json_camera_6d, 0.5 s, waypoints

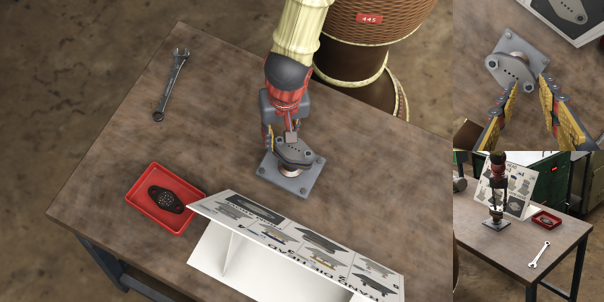R 114 -29 1360, 3 41 91, -99 15 -4, 36. Camera 1356, -2 -42 -91
{"arm": {"position": [0.114, -0.029, 1.360], "rotation": [0.152, 0.898, -0.413, -0.988, 0.149, -0.038], "gripper": 0.036}}

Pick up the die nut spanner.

{"arm": {"position": [0.067, -0.073, 1.340], "rotation": [0.084, 0.868, -0.490, -0.994, 0.041, -0.097], "gripper": 0.036}}
